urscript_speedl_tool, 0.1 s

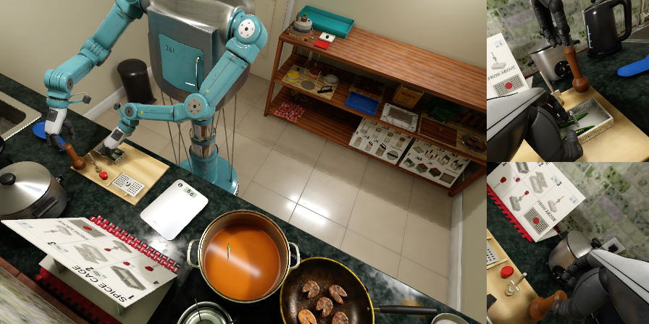R -591 814 661, 0 100 0, -31 0 -95, 38, tips 15 21 124, 23 74 125, 7 73 125. L -481 943 733, -30 94 14, 45 1 89, 12, tips 18 -28 107, 18 -66 108, 6 -43 74. Base. Camera 1841, 7 80 60, 100 -9 0

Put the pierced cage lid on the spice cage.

speedl(in_tool([0.195, 0.018, 0.041, -0.01, 0.06, -0.16]), a=5) # right
rq_move(165) # right
set_thumb([0.000, 0.000, 0.000]) # right
set_index([0.000, 0.000, 0.000]) # right
set_middle([0.000, 0.000, 0.000]) # right
speedl(in_tool([-0.002, 0.004, -0.106, 0.00, 0.06, 0.00]), a=5) # left
rq_move(222) # left
set_thumb([0.000, 0.000, 0.000]) # left
set_index([0.000, 0.000, 0.000]) # left
set_middle([0.000, 0.000, 0.000]) # left
set_base([0.000, 0.000, 0.00])
